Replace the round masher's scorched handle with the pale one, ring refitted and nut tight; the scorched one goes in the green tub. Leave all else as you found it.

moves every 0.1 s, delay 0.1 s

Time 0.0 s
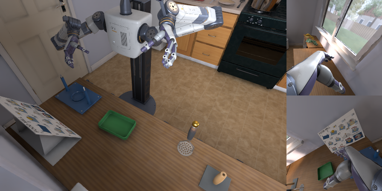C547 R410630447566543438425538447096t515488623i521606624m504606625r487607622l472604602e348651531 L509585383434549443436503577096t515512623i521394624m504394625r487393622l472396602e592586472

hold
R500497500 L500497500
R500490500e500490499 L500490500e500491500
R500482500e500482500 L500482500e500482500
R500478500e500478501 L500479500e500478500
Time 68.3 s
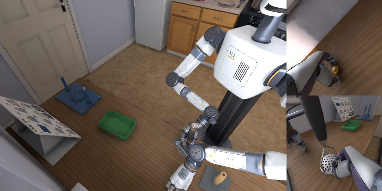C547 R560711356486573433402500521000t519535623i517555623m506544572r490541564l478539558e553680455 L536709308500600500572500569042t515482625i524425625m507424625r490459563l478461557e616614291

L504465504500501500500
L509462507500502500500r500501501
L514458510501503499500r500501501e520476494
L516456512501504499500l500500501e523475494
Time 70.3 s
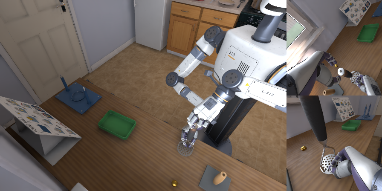C547 R560711356486573433402500521000t519535623i517555623m506544572r490541564l478539558e553679455 L557648351500600500587500550042t515482625i524425625m507424625r490460566l479461560e622580295

L499520500
L499516499
L499508499
hold
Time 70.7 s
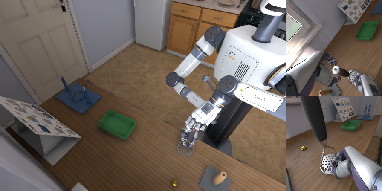C547 R560711356486573433402500521000t519535623i517555623m506544572r490541564l478539558e553679455 L556655352500600500587500550042t515482625i524425625m507424625r490460566l479461560e620584295

hold
Rt496494501l500500501 Lt500495500i500504500m500505500
Rt496492501i498511502m500500501r500499501
Rt496491502i498512503m500500502r500500502 Lt500495500i500504500m500505500
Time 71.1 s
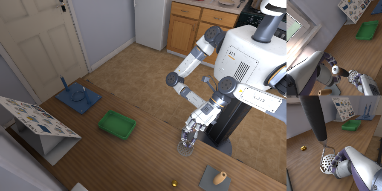C547 R560711356486573433402500521000t520535623i517555622m506544573r490541564l478539559e553679455 L557655352500600500587500550035t515478625i524428625m507428625r490460566l479461560e620584295

Ri498513503r500500502l501500501 Lt500495500i500504500m500505500
Rt494490502i497515504 Lt500495500i500504500m500505500
R499509501t493489502i497517504 Lt500495500i500504500m500505500
Rt492488501i496519504 Lt500495500i500504500m500505500
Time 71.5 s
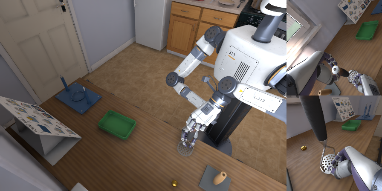C547 R561711356486573433402500520004t520531624i517557623m506544574r490540566l479539560e553679455 L557655352500600500587500550026t515474625i524433625m507433625r490460566l479461560e620584295

Rt491489501i496520504 Lt499500500i500504500m499500500
Rt491490500i496521503 Lt500497499i500499500m500501499
Rt491491501i496521503 Lt500491497i500501499m500504498r500500499l500499499
Rt490492500i495521502 Lt501487497i499504499m500506498r500500497l501500497
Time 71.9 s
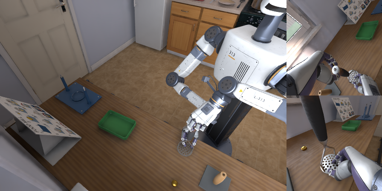C547 R561711356486573433402500521014t517525624i516564624m507544574r490540566l479539560e553679455 L557655352500600500587500550024t515472624i524433625m506434625r490460565l479461560e620584295

Ri495520502 Lt501489497l501500497
R498507502t490494500i495519501 L498498499500501500500i499505499m500507498r500500497l501500497
R498498502t494498500i497511501 L498492499r500500497l501500497e504493501
R498492504t501508499i500495499m500500499r500500499l500500499 L499488499e506490501
